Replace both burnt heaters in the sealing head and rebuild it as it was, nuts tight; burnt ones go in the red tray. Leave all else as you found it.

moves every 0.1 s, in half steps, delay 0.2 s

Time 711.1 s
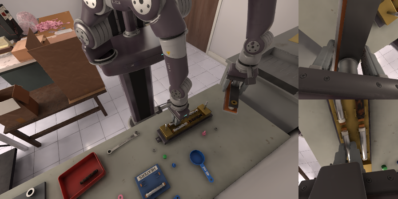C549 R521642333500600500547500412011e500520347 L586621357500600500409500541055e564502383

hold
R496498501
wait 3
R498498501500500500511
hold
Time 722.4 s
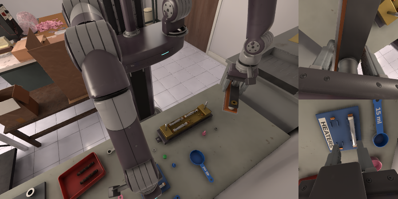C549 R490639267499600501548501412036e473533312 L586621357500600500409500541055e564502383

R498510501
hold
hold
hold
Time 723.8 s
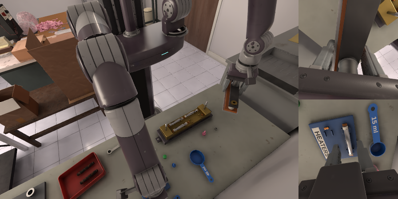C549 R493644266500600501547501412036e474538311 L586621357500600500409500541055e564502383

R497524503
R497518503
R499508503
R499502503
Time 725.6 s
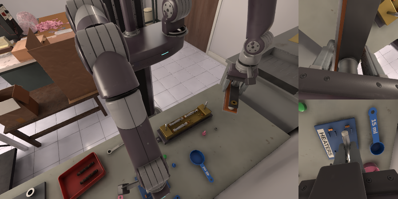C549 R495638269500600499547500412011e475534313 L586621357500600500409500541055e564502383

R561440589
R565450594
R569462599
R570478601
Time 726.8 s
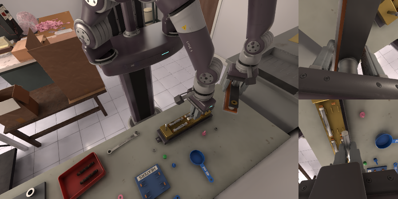C549 R540623330499600500547500412011e501512350 L586621357500600500409500541055e564502383

R509570518
R500562506
R497542503
R497520503
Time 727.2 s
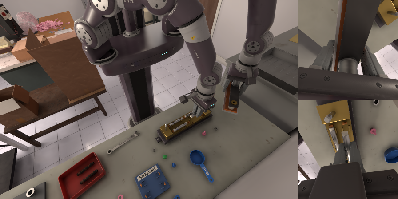C549 R545633337499600500547501412011e507520354 L586621357500600500409500541055e564502383

hold
hold
hold
hold
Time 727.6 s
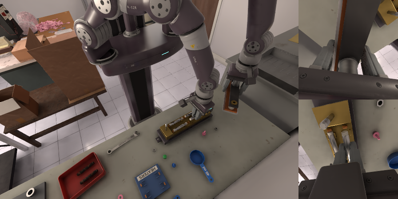C549 R545639338500600500547501412011e509525354 L586621357500600500409500541055e564502383

R496500499
R496502499
R496506499
R496506499
R496506501
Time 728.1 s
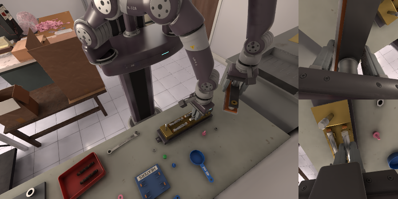C549 R545640337500600501547501412011e509525354 L586621357500600500409500541055e564502383

R496506501
R496508501
R496508501
R496506501
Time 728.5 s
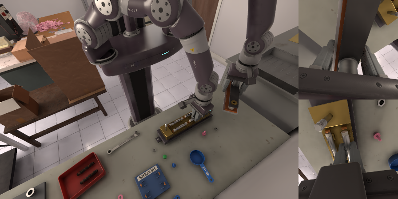C549 R545642337500600500547501412011e509527353 L586621357500600500409500541055e564502383

R498504501
hold
hold
R496500501499498498511
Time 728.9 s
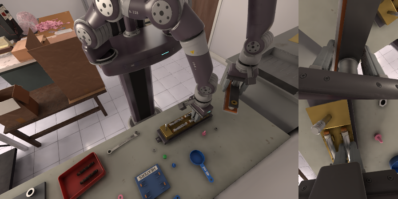C549 R545643337499600500547501412011e510529353 L586621357500600500409500541055e564502383

hold
R498500501500500500500
hold
R498498501
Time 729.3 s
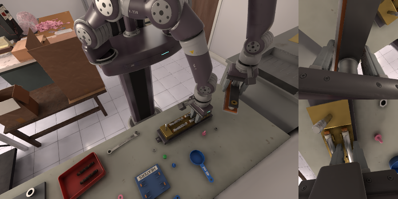C549 R545643337500600500548500412022e510528353 L586621357500600500409500541055e564502383

R498486501
R496470499
R484456497
R468450492
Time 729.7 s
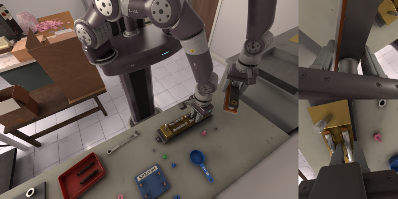C549 R545642337500600500548500412022e510528353 L586621357500600500409500541055e564502383

R443448482
R419446474
R405446466
R397450462501500502533
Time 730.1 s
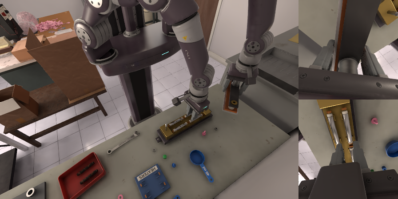C549 R536631334500600500548500412022e504517352 L586621357500600500409500541055e564502383

R394462457 L492490496501502497500
R392476451 L487490492499504498500
R390486448 L475490483500508500500
R391492445 L463488475500514500500
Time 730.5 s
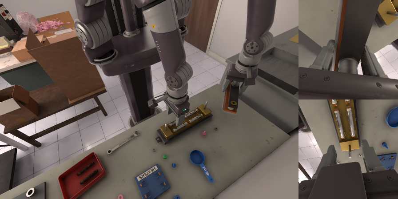C549 R514621325501600501548500412055e490504347 L585621356501600500409501542055e564502383

R397494448 L452488466500518500500
R408494456 L440490464500522500500
R434496470 L434490464500524500500
R459498481 L428490464498524501500
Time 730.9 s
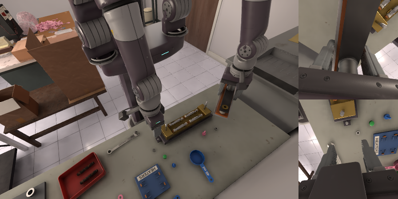C549 R492620313501600501548501412055e476501339 L577621350501600501415501552055e559502379

R480498490 L427490467498524501500
L426492471500524500500
L426492475500526500500
L422490479499526503500
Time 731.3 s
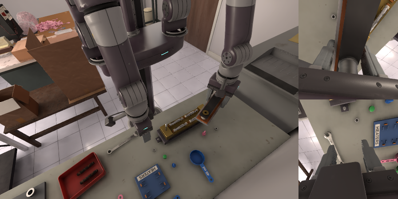C549 R484620309500600501548501412055e470500335 L561621342501600500426501567055e549502374

L421490481499524503500
L423490485500524500500
L432490492500522500500
L443492495499518503500
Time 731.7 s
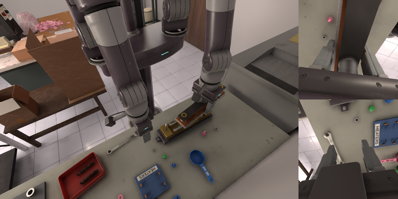C549 R484620309500600501548501412055e470500335 L544621337501600500441501580055e539502371

L459498498499512503500
L475502500500508500500
L488506502
L494504502
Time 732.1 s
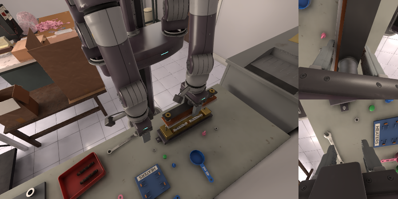C549 R484620309500600501548501412055e470500335 L533622335501600500451501587055e531503369

L499498503
hold
hold
hold
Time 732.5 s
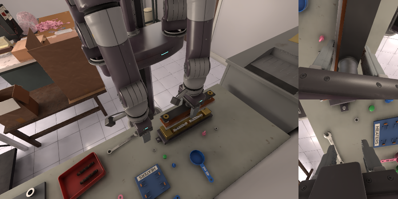C549 R484620309500600501548501412055e470500335 L532624335501600500452501588055e530505368

hold
hold
R501498504 L501492502
L503492503
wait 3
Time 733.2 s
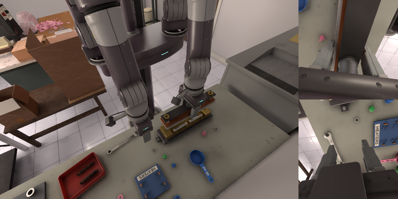C549 R484620309500600501548501412055e470500335 L533624335501600500452501588055e530505368

L497492503
L497496503
L497500503
L499500503
L501500502
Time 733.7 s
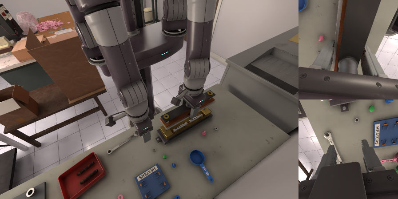C549 R484620309500600501548501412055e470500335 L532625335501600500452501588055e530505368

L501500502
L499502503
L499502503
L499502503
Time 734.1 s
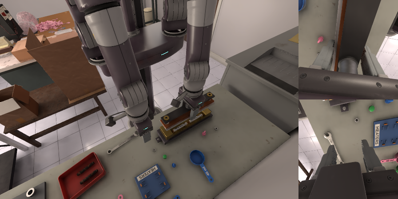C549 R484620309500600501548501412055e470500335 L532627335501600500452501588055e530507366

L499500503
L499500503
L501500502
L501502502
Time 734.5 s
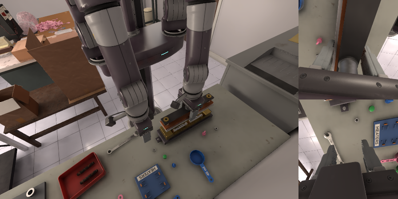C549 R484620309500600501548501412055e470500335 L532630335501600500452501588055e530509365

L499502503
L499502503
L499500503
L499500503
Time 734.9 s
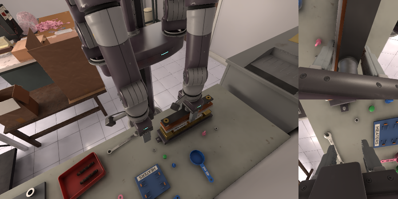C549 R484620309500600501548501412055e470500335 L532632335501600500452501588055e530511364

L499502503
L499502503
L499502503
L499500503
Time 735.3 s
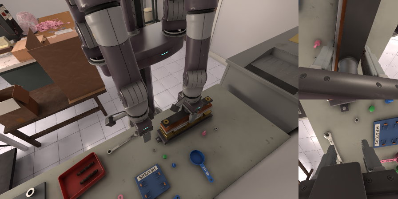C549 R484620309500600501548501412055e470500335 L532635335501600500452500588055e530513363

L499500503
L499502503
L499502503
L499502503
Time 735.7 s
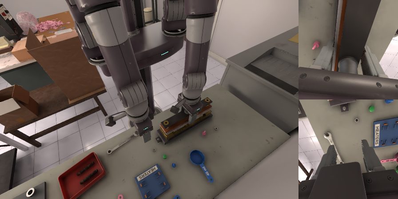C549 R484620309500600501548501412055e470500335 L532637335501600500452501588055e530515362

L499502503
L499500503
L499500503
L499500503
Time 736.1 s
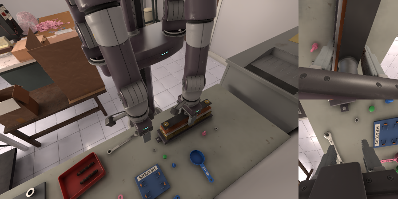C549 R484620309500600501548501412055e470500335 L532640335501600500452501588055e530517361

L499500503
L499498503
hold
hold
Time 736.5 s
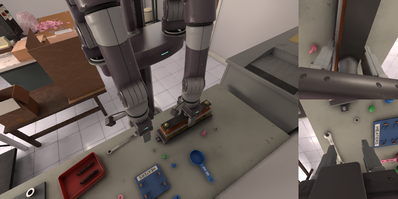C549 R484620309500600501548501412055e470500335 L532641335501600500452501588055e531519360

L501492502
hold
hold
hold
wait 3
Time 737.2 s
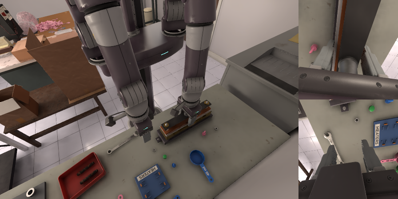C549 R484620309500600501548501412055e470500335 L532641335501600500452501588055e531519360

hold
L499490503500500500513
L499498503
hold
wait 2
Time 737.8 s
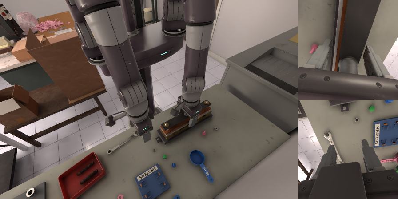C549 R484620309500600500548501412055e470500335 L532641335501600500452501588068e531518361

L501492502
L501480502
L499452503
L499418503
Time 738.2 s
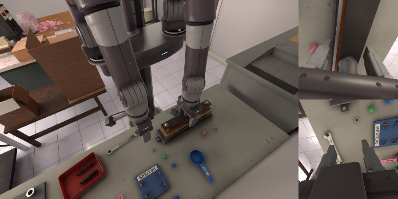C549 R484620309500600501548501412055e470500335 L532640335501600500452500588068e531518361

L501408502
L505416502500502500466
L521440499
R501498502500500500479 L544470493
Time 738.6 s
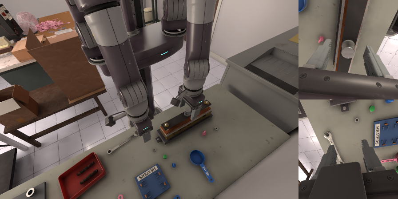C549 R484620310500600501548501412055e470500335 L532623335501600499452501588066e530506367

R508498497 L571494485
R516500492 L599506480
R527508486 L611512478
R538518480 L609516478
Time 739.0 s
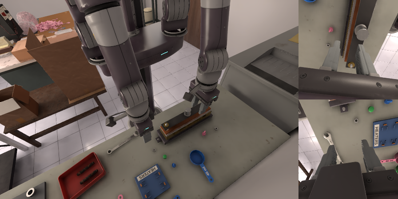C549 R485620309500600501548501412055e471500335 L544618333500600499452501588034e536502370

R534540482 L590532483
R520564491 L558554490
R508576497 L532576495499500498500
R500576500 L510590499
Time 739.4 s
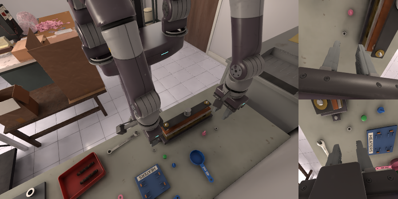C549 R493627305499600501548501412034e476506332 L566624328500600500452500588034e549509367

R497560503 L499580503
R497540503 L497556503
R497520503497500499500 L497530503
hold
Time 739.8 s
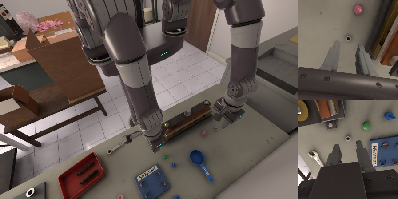C549 R493642304499600501548501412034e480519326 L568642327500600500452500588034e554524362

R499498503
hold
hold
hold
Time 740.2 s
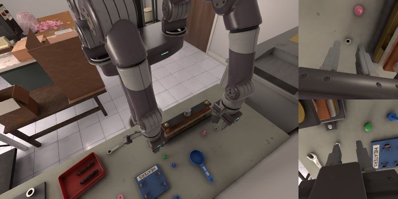C549 R493643304500600500548500412034e480522326 L568644328501600500452501588034e554527361

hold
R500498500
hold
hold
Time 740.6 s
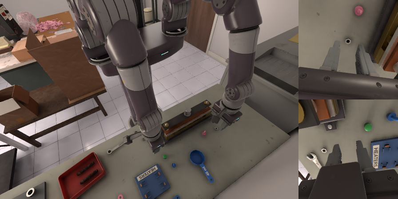C549 R493643304500600500548500412034e480522326 L568644327501600500452501588034e554527361

R499498503
R494494506
R488490513
R473492531
R459496546
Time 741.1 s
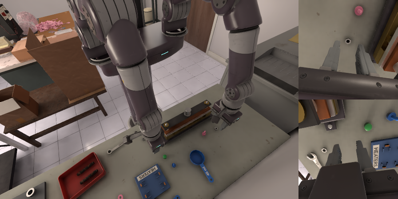C549 R493643304500600500548500412034e480521326 L568644327501600500452501588034e554527361

R452498551
R454498550
R470502534
R483508519
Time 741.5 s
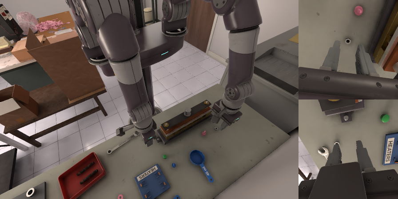C549 R485642313500600500548500412034e477518327 L568644328501600500452501588034e554527361

hold
hold
R499498503
hold
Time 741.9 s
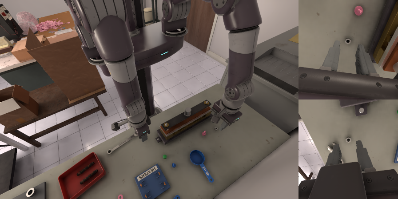C549 R480643318500600500548500412034e475518328 L568644327501600500452501588034e554527361

R499500503500500500486 L499500503500500500485
R501508502 L501508502
R500518500 L500518500
R498526501 L500526500
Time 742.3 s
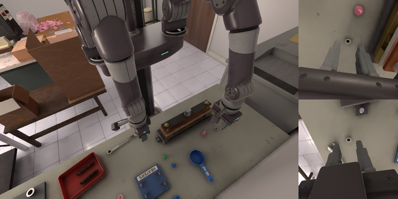C549 R480644318500600500548500412034e475518328 L568644328501600500452501588026e554527361

R498530501 L500530500
R499528503 L501526502
R499520504 L501520502
R499512503 L499514503
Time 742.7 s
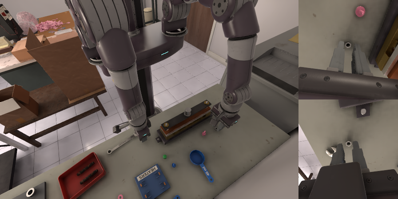C549 R480649317500600500548500412020e476524326 L568650327501600500452500588019e555532359

R499508503 L499508503
L498502501
hold
hold
